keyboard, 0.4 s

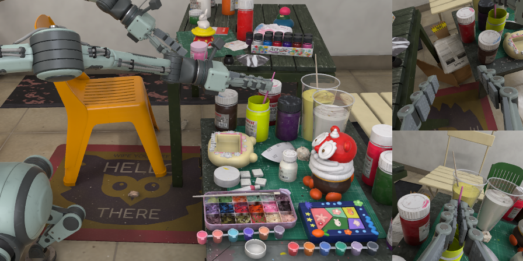R 168 472 1057, 95 26 16, 17 0 -99, 3. L -53 454 1223, 75 65 -6, -8 0 -100, 69. Camera 631, -1 50 87, 100 1 0

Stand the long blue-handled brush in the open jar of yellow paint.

R> f1 z27
